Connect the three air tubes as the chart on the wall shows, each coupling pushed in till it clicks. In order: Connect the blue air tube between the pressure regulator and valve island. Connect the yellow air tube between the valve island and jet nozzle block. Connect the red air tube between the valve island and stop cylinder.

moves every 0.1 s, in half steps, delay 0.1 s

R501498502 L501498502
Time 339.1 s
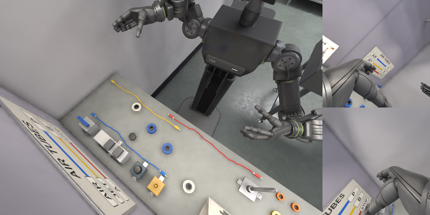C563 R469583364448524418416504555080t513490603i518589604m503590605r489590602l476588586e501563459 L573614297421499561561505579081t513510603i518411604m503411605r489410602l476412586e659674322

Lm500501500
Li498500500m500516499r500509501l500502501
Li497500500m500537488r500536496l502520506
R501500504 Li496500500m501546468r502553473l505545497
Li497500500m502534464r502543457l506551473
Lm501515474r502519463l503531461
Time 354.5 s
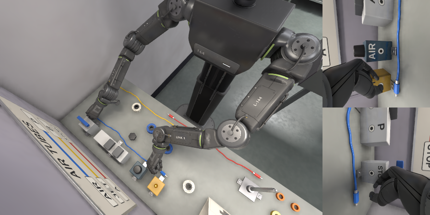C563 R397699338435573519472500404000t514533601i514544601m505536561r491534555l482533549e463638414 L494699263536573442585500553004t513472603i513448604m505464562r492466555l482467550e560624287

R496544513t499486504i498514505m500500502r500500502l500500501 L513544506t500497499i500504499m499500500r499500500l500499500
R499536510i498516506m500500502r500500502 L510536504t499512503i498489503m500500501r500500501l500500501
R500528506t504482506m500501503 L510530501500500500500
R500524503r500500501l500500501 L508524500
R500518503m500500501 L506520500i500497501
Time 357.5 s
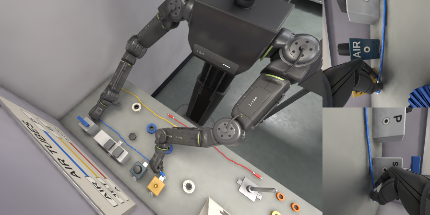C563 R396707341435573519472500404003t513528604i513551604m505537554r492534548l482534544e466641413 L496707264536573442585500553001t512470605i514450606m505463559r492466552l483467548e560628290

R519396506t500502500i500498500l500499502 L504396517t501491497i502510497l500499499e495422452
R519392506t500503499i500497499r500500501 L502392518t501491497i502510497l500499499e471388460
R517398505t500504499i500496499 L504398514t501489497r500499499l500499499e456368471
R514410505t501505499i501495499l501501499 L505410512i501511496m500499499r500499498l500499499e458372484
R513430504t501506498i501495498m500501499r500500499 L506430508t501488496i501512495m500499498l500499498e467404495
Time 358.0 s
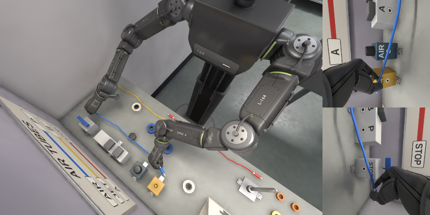C563 R399687342435573519472500404002t513529604i513551604m505537556r492535550l482534545e460632423 L496687268535573442585501553000t512469605i514452606m505463556r492465550l482466546e558611280

R509456502i501494498m500501498r500501498l500501498 L506456505t501488496i502512496r499499498e482442500
Rt500503499i500497499 Lm500500498
Rt499500500i500499500m500499500l500499500 Lt501491497i502510497
R503496500m500499502r500499501l500499501 Lt501493498i501508498m500500501
Rt500501500r500499502l501499502 Lr500501501l500501501
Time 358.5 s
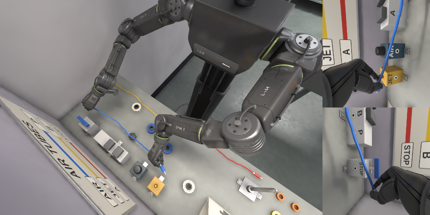C563 R400678342435573519472500404001t513530603i513550604m506538554r492536548l482535544e458628425 L496678269536573442585500553000t512469605i514452606m505462554r491464548l482465544e554598279

Rm500500502 Lm500501502r500501502l500501502
Lm500501502
hold
Rr500500501 L504498501
hold
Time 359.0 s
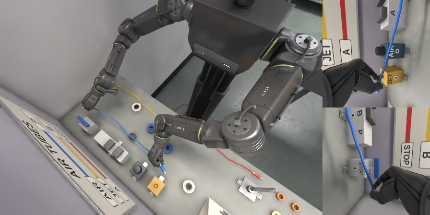C563 R400678343435573519472500404001t513530603i514550604m506537557r492535550l482534545e458628426 L496678269536573442585500553000t512469605i514452607m505463556r491465550l482466545e554598279

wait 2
R515494498500490500500 L503494508500510500500
R528490496500482500500 L502488515500520500500
R542484495500470500500 L504484525499530501500
R552478493500462500500 L504480531499538501500
R559476491500456500500 L505480534497544500500
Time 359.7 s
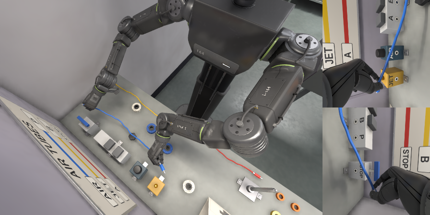C563 R403677342433573514480500402001t513530603i514550604m506537557r492535551l482534546e458626428 L496677271531573439589500546000t512469605i514452607m505463557r491465550l482466546e555596278

R562476491500454500500 L503478535499546499500e527486479
R562478491500452500500t500503499i500497499 L505478534499548499500e537492474
R562476491500452500500t500504499i500496499m500500499r499500499 L503476535500548500500e545498471
R563476490500452500500t500505499r499500498l500501499 L503476535499548501500e538492475
R563476490500452500500i501495499m500500498 L505476534499548501500t501491497i501509497r500500501e536486478
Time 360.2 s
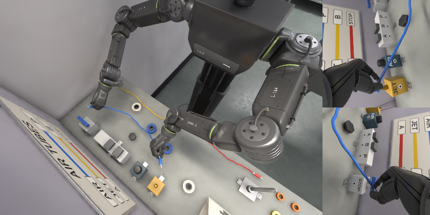C563 R414673339432573492511500401000t513530603i513549604m506537557r492535551l482534546e456617435 L496673277511572431599500515000t512469605i514452607m505463557r491465550l482466546e561593274

R563476490500452497500t500505498i501494498r500501498l500501498 L505478534499548501500t501490497i501510497e539488478
R560476490500452497500t500506498i501493498m500501498r500501498 L503478535500548500500t501491497i501509497r500500499e541492478
R560476490501452499500t501506498 L502478534500548500500t501490497i501510497m500499499r500500499l501500499e547502478
R560478490500452500500m500501498 L503478532500548500500t501491497i501509497e548504479
R559480488500452500500r500500499 L503480530499548501500t501490497e543498482
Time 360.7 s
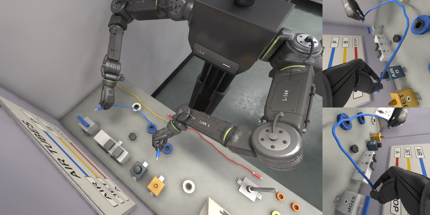C563 R427668336439574471544500410000t513531603i513549605m506538554r491536548l482535543e453607437 L495668284487572431598500481000t512469605i513452606m505463556r491465550l482466545e569591269

R557486487499454499500l500500499 L501486528499546501500t501489497i502510497e535492485
R553496483499456499500 L500496524499546501500t501490497r500499499
R546510479499458499500 L495512520499544499500t501489497m500500499
R534538471500462500500 L490538508499538499500t501490497
R522562466500470500500t500503499i500496499m500500501l500500501 L484564497500530500500t501491497i501509497
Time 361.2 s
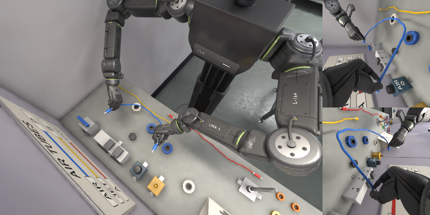C563 R438667333451574453570500428000t513531603i513548605m506538553r491536547l482535542e451602435 L494666290465571438587500451000t512469605i514452607m505462555r492465549l482466545e576591266

R505582464500480500500t500501500i500498500m500499502r500500502l501500502 L481584485500520500500t501492498i501508498m500501501r500501501
R494590468m500499503r500499502 L480592477t501491497i501509497l500500501e492572515
R486592471t500503500r500499502l501499502 L480594474t501490497e491574519
R483588474t501504499i501496498 L483590474t501489497i501511496e490574523
R485576478t501505499i501495498 L488578478t501488497m500499499r500499499l500500499e493568523
